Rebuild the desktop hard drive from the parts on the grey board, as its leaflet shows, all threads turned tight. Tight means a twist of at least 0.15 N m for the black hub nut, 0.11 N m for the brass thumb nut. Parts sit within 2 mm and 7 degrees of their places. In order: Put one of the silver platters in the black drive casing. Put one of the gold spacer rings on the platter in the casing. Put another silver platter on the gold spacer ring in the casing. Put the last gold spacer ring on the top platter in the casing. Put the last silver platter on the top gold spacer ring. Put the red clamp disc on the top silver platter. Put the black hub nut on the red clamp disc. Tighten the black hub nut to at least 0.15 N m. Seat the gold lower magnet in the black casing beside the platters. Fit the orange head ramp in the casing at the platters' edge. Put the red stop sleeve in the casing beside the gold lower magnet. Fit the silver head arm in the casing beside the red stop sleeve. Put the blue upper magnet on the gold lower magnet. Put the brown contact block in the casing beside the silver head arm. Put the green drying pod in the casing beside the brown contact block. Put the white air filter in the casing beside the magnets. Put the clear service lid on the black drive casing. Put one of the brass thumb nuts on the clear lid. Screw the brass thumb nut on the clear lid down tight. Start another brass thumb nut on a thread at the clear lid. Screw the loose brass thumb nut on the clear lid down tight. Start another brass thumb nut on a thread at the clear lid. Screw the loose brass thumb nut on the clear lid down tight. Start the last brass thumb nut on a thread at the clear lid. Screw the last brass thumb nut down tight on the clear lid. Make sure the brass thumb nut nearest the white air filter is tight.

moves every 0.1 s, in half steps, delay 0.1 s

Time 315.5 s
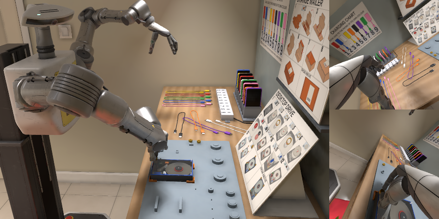C522 R489655503501600503534497594001t517537623i519562623m507548568r489547560e451560412 L496584638500600500400500509103t509510633i525388635m506387635r489387631e399546688

R502504493500530500500t501513496
Rt501512496
Rt501512496
Rt500512496
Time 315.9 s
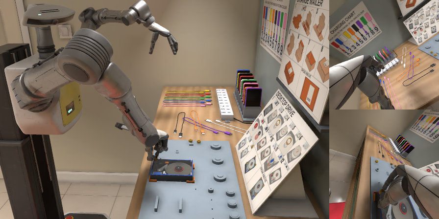C522 R489655503502600503557496582001t517537623i519562624m507548568r489547560e456543424 L497584639500600500400500509103t509510633i525388635m506387635r489387631e399546688

Rt500506498i501495498e509486518
Rt500499500i500499500
R503504498500482500500i500500499
R504504499500448500500t500498500i500501500e478586434
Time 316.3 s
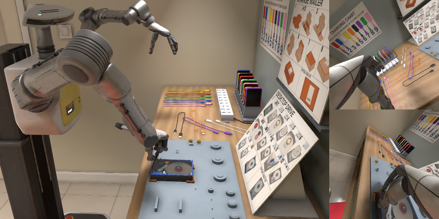C522 R489655503502600503556496583001t517537623i519562624m507548568r489547560e456543423 L496584639500600500400500509103t509510633i525388635m506387635r489387631e399546688

R505502496500424500500t500498500i500502500
R504500495501404502500
R504502499501388502500t499495500i499505500m500500501r500500501
R504502502501376502500i499507500m500499506r500498505
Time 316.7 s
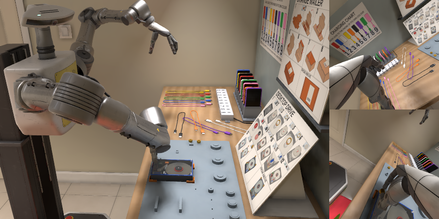C522 R489655502500600503503497600005t517535623i519565624m507548568r489547560e452564411 L496584638500600500400500509103t509510633i525388635m506387635r489387631e399547688

R504502502503372500500r500497507
R503502500501374502500i500503500m500500506r500497507
R501504502500374503500m500500506r500499506
R501502502498374501500m500500506e582496613
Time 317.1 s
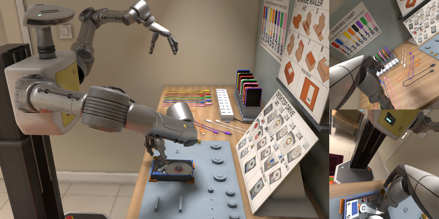C522 R489655502498600503424496565012t516531623i518571624m507547574r489543568e465575421 L497584638500600500400500509103t509510633i525388635m506387635r489387631e399547688

R501502502498372501500t500500499
R501500502497372500500e562470619
R500502500496372501500m500500501e550460617
R500500500496372501500
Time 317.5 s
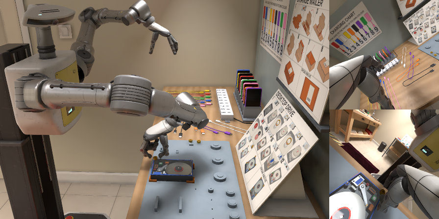C522 R489655503496600501402497482012t517531622i518571624m507547580r489543571e478573440 L497584638500600500400500509103t509510633i525388635m506387635r489387631e399546688

R500500497497372500500
R500502497499372498500r500500501e516454575
R500502497499372498500
R500502497497372500500
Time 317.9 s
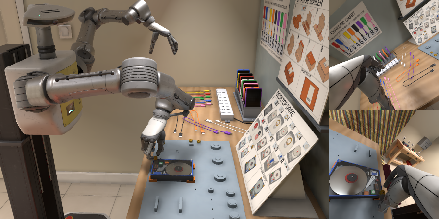C522 R488655502498600498453497412011t517531622i518571624m507547580r489543571e483566455 L497584638500600500400500509103t509510633i525388635m506387635r489387631e399547688

R502500496497374500500
R502500496499374498500e490446523
R502500496499372498500e486452501
R502502496500372500500
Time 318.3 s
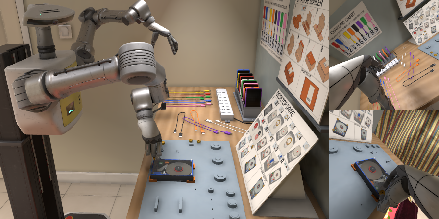C522 R488655502501600497539497408011t517531622i518571624m507547580r489544572e482556459 L497584639500600500400500509103t509510633i525388635m506387635r489387631e399547688

R505502496500372500500
R505502496502372499500
R503500498502374499500
R502500496502374499500e433452418
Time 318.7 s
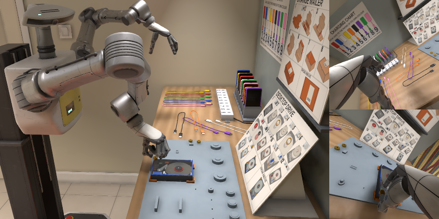C522 R489655502503600499596497473011t517531622i518571624m507547580r489544572e475548448 L497584638500600500400500509103t509510633i525388635m506387635r489387631e399546688

R500504497501372502500e427468412
R500504497503402500500e442490426
R504502495503452498500
hold
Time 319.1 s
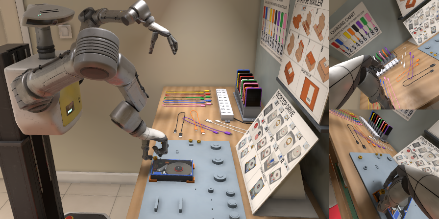C522 R489655502503600500590497543011t517531622i518571624m507547580r489544572e461543430 L496584638500600500400500509103t509510633i525388635m506387635r489387631e399547688

R502502499501498502500
hold
hold
hold
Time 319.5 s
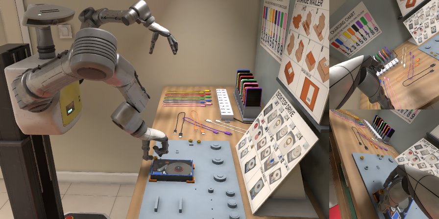C522 R489655502503600501588497548011t517531622i518571624m507547580r489544572e460543428 L497584639500600500400500509103t509510633i525388635m506387635r489387631e399546688

Rt500503500i500496500e504504502
Rt501504500i500495500
Ri500495500
Rt501504500i501495500
